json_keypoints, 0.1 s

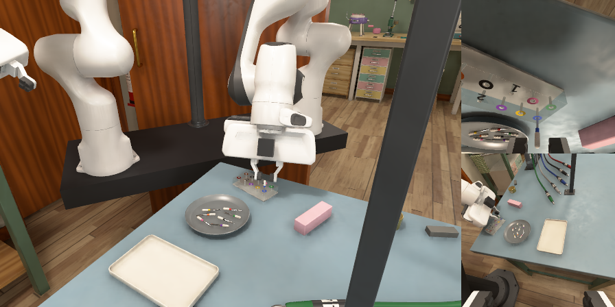R 458 -466 281, 41 70 -59, 77 -61 -19, 80. L 480 -33 56, 31 -23 -92, 60 80 0, 18. Camera 988 -319 404, -83 33 -45, 38 93 -1
{"right": {"points": [408.3, -550.2, 351.6, 419.4, -435.7, 291.0, 495.9, -497.0, 271.6]}, "left": {"points": [442.2, -5.3, 166.3, 491.4, -17.8, 55.9, 468.3, -48.5, 55.8]}}

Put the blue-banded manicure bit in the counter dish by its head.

{"right": {"points": [408.4, -550.5, 351.6, 419.4, -436.0, 291.0, 496.0, -497.3, 271.6]}, "left": {"points": [443.2, -7.0, 159.2, 492.6, -19.6, 48.9, 469.5, -50.4, 48.8]}}
